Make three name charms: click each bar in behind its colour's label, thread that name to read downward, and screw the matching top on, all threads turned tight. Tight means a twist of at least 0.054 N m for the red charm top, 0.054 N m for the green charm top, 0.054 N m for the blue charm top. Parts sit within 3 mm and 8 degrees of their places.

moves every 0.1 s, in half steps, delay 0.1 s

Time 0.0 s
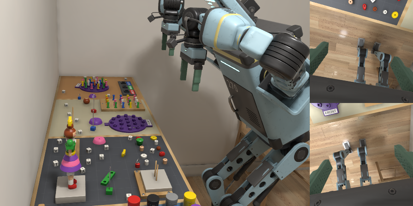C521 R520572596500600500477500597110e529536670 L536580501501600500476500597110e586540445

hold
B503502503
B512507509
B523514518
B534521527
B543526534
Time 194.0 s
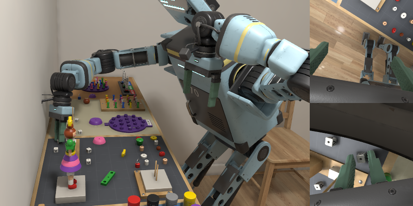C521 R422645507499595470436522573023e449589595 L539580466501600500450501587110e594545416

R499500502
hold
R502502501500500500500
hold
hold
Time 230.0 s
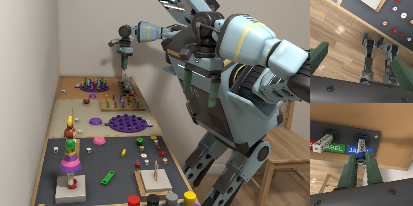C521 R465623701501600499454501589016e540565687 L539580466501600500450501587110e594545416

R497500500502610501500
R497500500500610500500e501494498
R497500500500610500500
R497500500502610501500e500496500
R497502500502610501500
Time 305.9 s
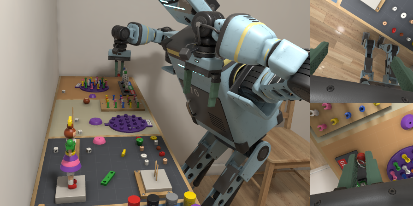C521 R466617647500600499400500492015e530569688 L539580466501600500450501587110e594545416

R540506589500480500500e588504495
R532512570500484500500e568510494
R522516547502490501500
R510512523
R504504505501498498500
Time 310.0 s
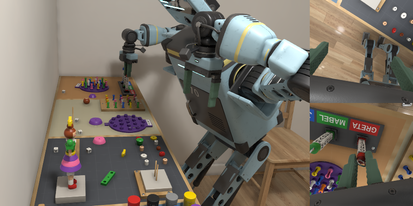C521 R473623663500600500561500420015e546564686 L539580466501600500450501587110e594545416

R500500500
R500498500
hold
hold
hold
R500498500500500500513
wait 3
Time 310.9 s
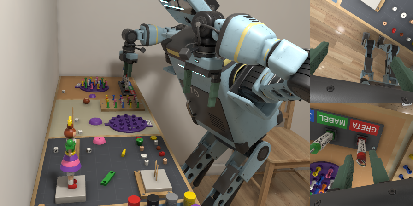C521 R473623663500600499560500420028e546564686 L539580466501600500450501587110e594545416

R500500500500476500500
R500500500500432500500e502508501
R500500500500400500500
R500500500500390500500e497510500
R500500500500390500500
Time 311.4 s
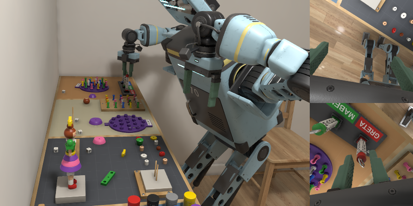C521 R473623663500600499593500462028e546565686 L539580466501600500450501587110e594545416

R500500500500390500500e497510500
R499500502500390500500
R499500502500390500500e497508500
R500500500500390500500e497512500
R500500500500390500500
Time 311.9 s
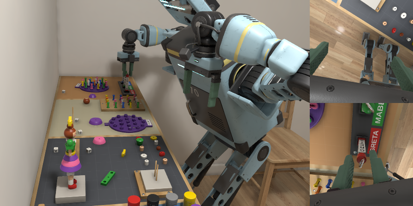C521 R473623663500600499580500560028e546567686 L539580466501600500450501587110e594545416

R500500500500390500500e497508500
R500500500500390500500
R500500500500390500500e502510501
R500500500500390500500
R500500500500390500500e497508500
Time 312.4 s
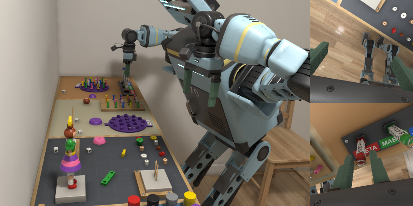C521 R473623663500600499479501598028e546569686 L539580466501600500450501587110e594545416

R500500500500392500500
R500502500500390500500e500504500
R500502500502390501500e500508500
R500500500502390501500
R500500500500390500500e500504500
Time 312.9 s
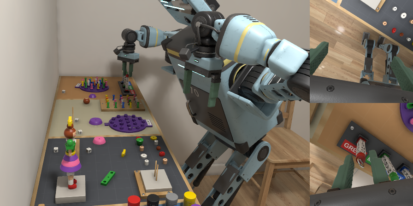C521 R473623663500600499405500532028e546570686 L539580466501600500450501587110e594545416

R500500500500390500500e496510499
R498500499500390500500
R500500500500390500500e500502500
R500500500500390500500e500506500
R500500500500390500500e502512501
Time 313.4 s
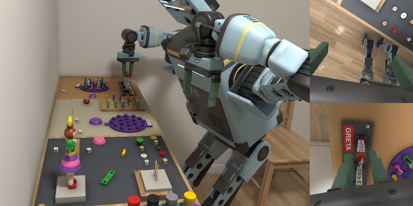C521 R473623663500600499424500435028e546572686 L539580466501600500450501587110e594545416

R500500500500392500500
R500500500500390500500e500504500
R500500500500390500500
R500500500500414500500e500506500
R500500500500458500500
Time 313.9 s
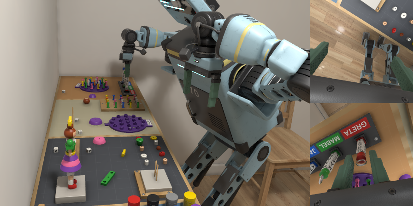C521 R473623663501600499509499400028e546573686 L539580466501600500450501587110e594545416

hold
hold
R500500500500502500482
hold
hold
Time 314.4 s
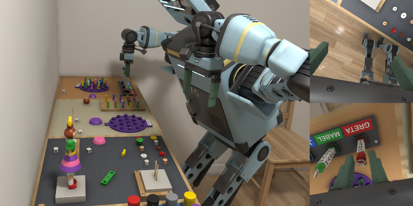C521 R473623663501600499514499401016e546574686 L539580466501600500450501587110e594545416

hold
R500500500500524500500
R500500500500568500500e500496500
R500500500500600500500
R500500500500610500500e500498500
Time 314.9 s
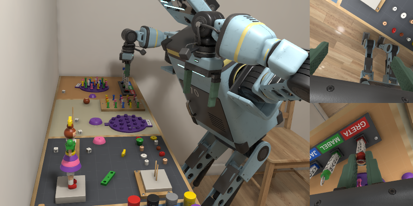C521 R473623663501600499471499404016e546572686 L539580466501600500450501587110e594545416

R500500500500610500500
R500500500500610500500e500500500
R500500500500608500500
R500500500500610500500e500500500
R498500499500610500500
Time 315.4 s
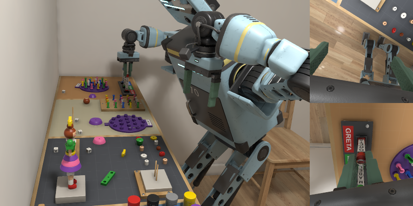C521 R473623663500600499403500476016e546572686 L539580466501600500450501587110e594545416

R498500499500610500500e500496500
R498500499500610500500
R498500499500610500500e500496500
R498500499500610500500
R498500499500610500500e502500501
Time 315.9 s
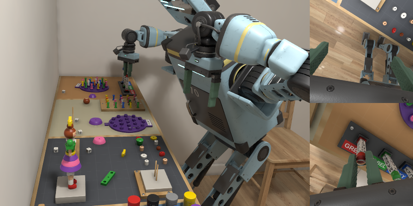C521 R473623663501600499423501563016e546570686 L539580466501600500450501587110e594545416

R497500500500610500500
R497500500500610500500e500496500
R497500500500610500500
R497500500500610500500e500496500
R497500500502610501500
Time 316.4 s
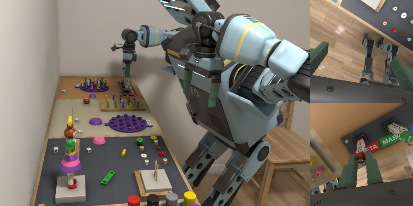C521 R473623663501600499525501597016e546569686 L539580466501600500450501587110e594545416

R497500500502608501500e500496500
R497500500500610500500
R497500500500610500500e502498501
R497500500502610501500
R497500500502610501500e500494500
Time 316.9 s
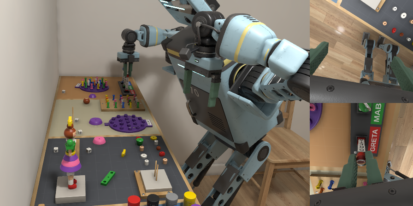C521 R473623663501600499596499529016e546567686 L539580466501600500450501587110e594545416

R499500502500610500500
R499500502499610502500e501494498
R499500502500610500500
R499500502500610500500e498492499
R499500502500586500500
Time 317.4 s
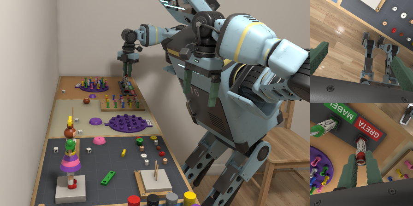C521 R473623663501600499580499440016e546565686 L539580466501600500450501587110e594545416

R499500502500542500500
hold
hold
R500500500502500501512
hold
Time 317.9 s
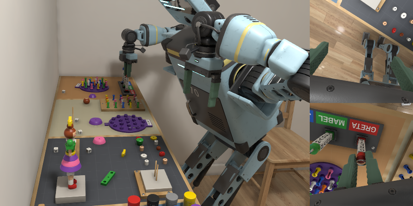C521 R473623663500600499559499420018e546564686 L539580466501600500450501587110e594545416

R500500500500498500500
hold
R500502500500492500500e497508500
R500500500500454500500e497510500
R500500500500412500500
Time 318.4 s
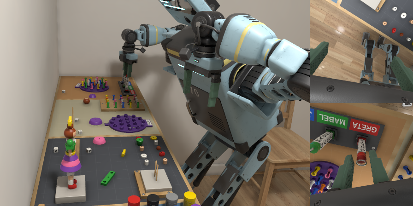C521 R473623663500600499571499429028e546565686 L539580466501600500450501587110e594545416

R500500500500394500500e502510501
R500500500500390500500
R500500500500390500500e497512500
R500500500500390500500
R500500500500390500500e500506500
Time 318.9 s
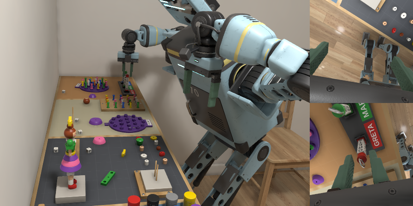C521 R473623663500600499597500523028e546567686 L539580466501600500450501587110e594545416

R500500500500390500500e502510501
R500500500500390500500
R500500500500390500500e497508500
R500500500500390500500
R500500500500390500500e500504500
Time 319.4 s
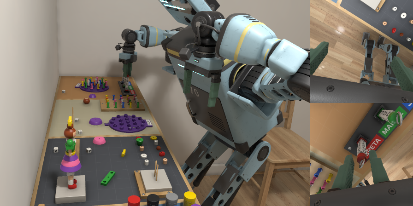C521 R473623663500600499540501592028e546568686 L539580466501600500450501587110e594545416

R500500500500390500500e502510501
R500500500500390500500
R500500500500390500500e497506500
R500500500500390500500
R500500500502390501500e500506500
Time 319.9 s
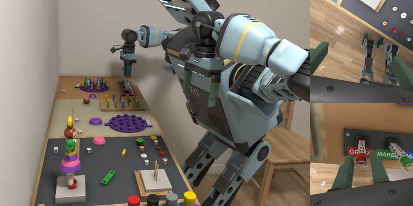C521 R473623663500600499442501581028e546570686 L539580466501600500450501587110e594545416

R500500500502390501500
R500500500500390500500e500504500
R500500500500390500500e500508500
R500498500500392500500e502512501
R500500500500390500500
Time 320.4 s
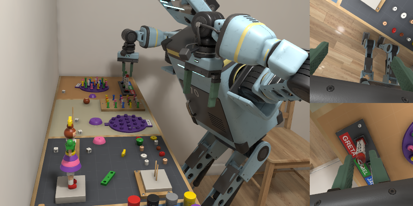C521 R473623663500600499402500482028e546572686 L539580466501600500450501587110e594545416

R500500500500388500500e500502500
R500500500502390501500
R500500500502390501500e500508500
R500500500500390500500
R500500500500390500500e500506500
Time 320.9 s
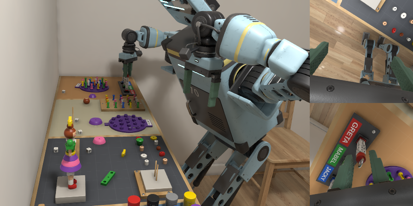C521 R473623663500600499456499410028e546573686 L539579466500600500450501587110e594545416

R500500500500398500500
R500500500500436500500
R500500500500478500500
hold
R500500500500500500483
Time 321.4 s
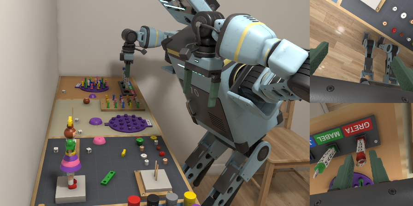C521 R473623663500600499514499401028e546573686 L539580466501600500450501587110e594545416

hold
hold
hold
R500500500500508500500e500508500
R500500500500546500500e500506500
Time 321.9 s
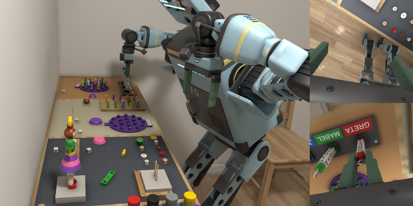C521 R473623663500600499512499401016e546573686 L539580466501600500450501587110e594545416

R500500500500586500500
R500500500500606500500e500496500
R500500500500610500500
R500500500500610500500e500496500
R500500500500610500500e500500500
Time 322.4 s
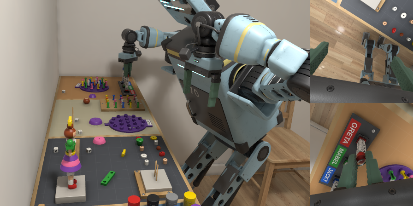C521 R473623663500600499427500431016e546572686 L539580466501600500450501587110e594545416

R500500500500610500500
R498500499500610500500e502494501
R498500499500608500500e502496501
R498500499500610500500e502496501
R498500499500610500500e502498501
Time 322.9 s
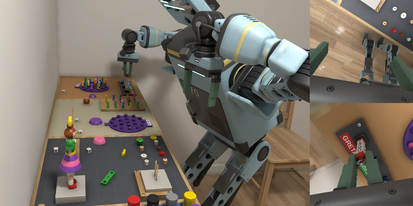C521 R473623663500600500404501527016e546571686 L539580466501600500450501587110e594545416

R498500499499610502500
R498500499499610502500e498498499
R498500499500610500500
R498500499500610500500e496494499
R498500499500610500500e496496499
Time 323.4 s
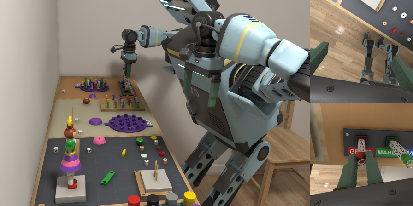C521 R473623663500600499464501593016e546570686 L539580466501600500450501587110e594545416

R497500500500610500500
R497500500499610502500e498494499
R497500500499610502500e498498499
R497500500500610500500e502500501
R497500500500610500500
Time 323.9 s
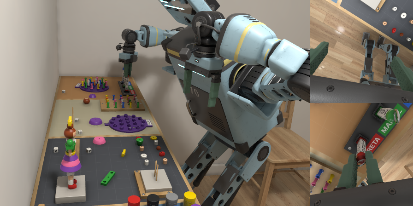C521 R473623663501600499569500572016e546568686 L539580466501600500450501587110e594545416

R497500500500610500500e500494500
R497500500500610500500
R497500500500612500500e500496500
R500500500502610501500
R500500500502610501500e498496499
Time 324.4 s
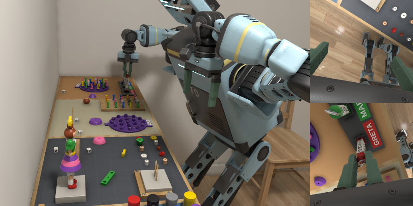C521 R473623663500600499597499478016e546566686 L539580466501600500450501587110e594545416

R498500499500610500500
R498500499500602500500e500492500
R500500500500564500500
R500500500500524500500
hold
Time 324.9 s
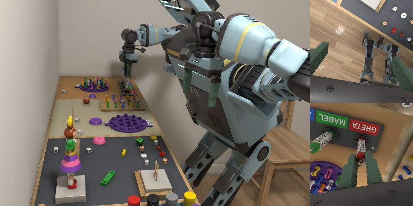C521 R473623663500600499560499420015e546565686 L539580466501600500450501587110e594545416

hold
R500500500500500500513
hold
hold
hold
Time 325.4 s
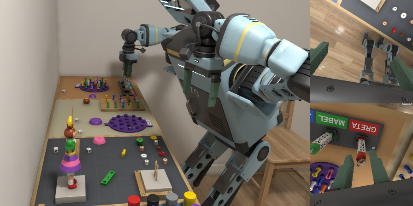C521 R473623663500600499559499420028e546564686 L539580466501600500450501587110e594545416

R500502500500492500500
R500500500500454500500e502508501
R500500500500412500500
R500500500500392500500e502510501
R500500500500390500500
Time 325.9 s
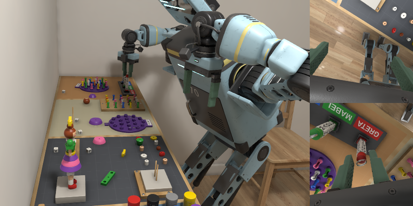C521 R473623663500600499593499462028e546566686 L539580466501600500450501587110e594545416

R499500502500390500500e502508501
R499500502500390500500e497508500
R500500500500390500500e502512501
R500500500500390500500
R500500500500390500500e500506500
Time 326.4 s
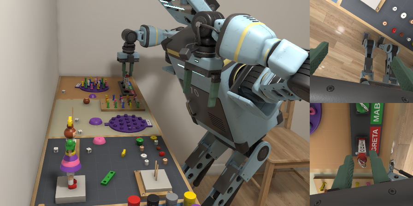C521 R473623663500600499580500560028e546568686 L539580466501600500450501587110e594545416

R500500500500390500500
R500500500500390500500e497510500
R500500500500390500500
R500500500500390500500e497508500
R500500500500390500500
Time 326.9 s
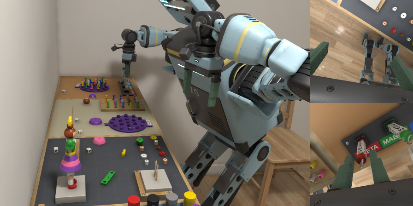C521 R473623663500600499489501599028e546570686 L539580466501600500450501587110e594545416

R500500500500390500500e500504500
R500500500500390500500e502510501
R500498500500390500500
R500500500502390501500e500504500
R500500500502390501500
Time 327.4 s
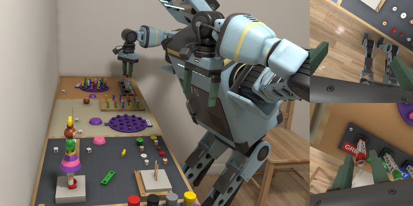C521 R473623663500600499409501542028e546571686 L539580466501600500450501587110e594545416

R500500500500390500500e500508500
R500500500500390500500
R500500500500390500500e500504500
R500498500500390500500e502510501
R500500500500390500500
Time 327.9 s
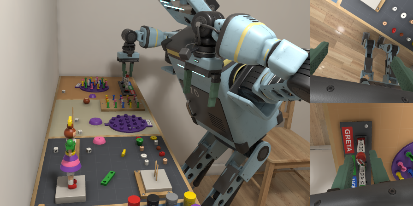C521 R473623663500600499418500443028e546572686 L539580466501600500450501587110e594545416

R500500500500390500500e500502500
R500500500500390500500e500504500
R500500500500390500500e502508501
R500500500500398500500
R500500500500436500500
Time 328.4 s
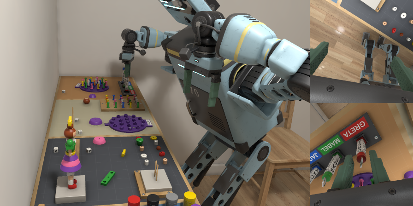C521 R473623663501600499504499400028e546573686 L539579466501600500450501587110e594545416

hold
hold
R500500500500500500482
hold
hold
